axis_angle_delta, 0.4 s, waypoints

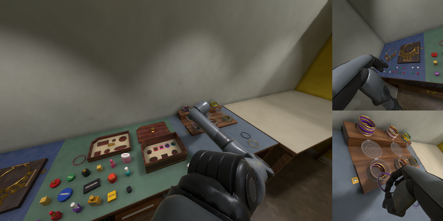R 188 -726 96, -2 18 -98, -12 -98 -18, 0, tips 18 38 107, 24 52 108, 6 45 64, -13 42 57. L 537 273 383, 0 0 -100, -100 0 0, 96, tips 17 13 122, 29 -106 123, 6 -107 125, -18 -107 121. Base. Head -60 33. Camera 95 -77 643, 42 -73 -55, -87 -50 0

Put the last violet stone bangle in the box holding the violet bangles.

right position: 2.2 -5.7 -1.1; rotation: 0.63 -0.02 0.77 5.2; thumb: 0.1 0.4 -0.2; index: 0.0 -0.4 -0.2; middle: 0.0 0.0 0.0; ring: 0.0 0.0 0.0
left position: 0.0 0.0 0.0; rotation: 0.30 0.87 -0.39 0.1
base: 0.0 0.0 0.0
